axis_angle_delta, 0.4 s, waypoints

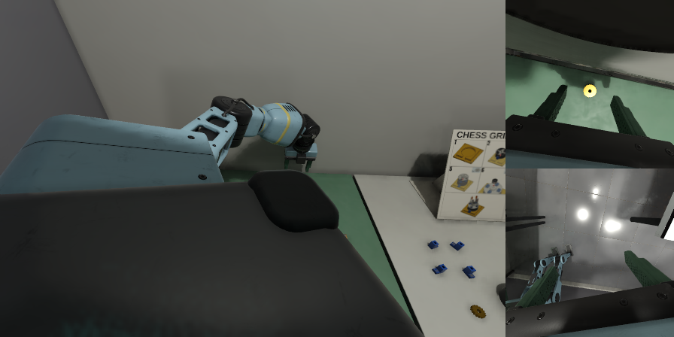R 351 -508 433, 0 0 -100, 0 -100 0, 110. L 479 656 54, 8 18 -98, 91 -41 0, 72. Base. Head 70 40. Camera 80 80 622, 26 72 -64, 94 -34 0

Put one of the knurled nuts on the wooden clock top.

right position: -0.1 0.0 0.1
left position: 0.3 0.1 -0.2; rotation: 0.85 -0.52 0.11 0.6
base: 0.0 0.0 0.0
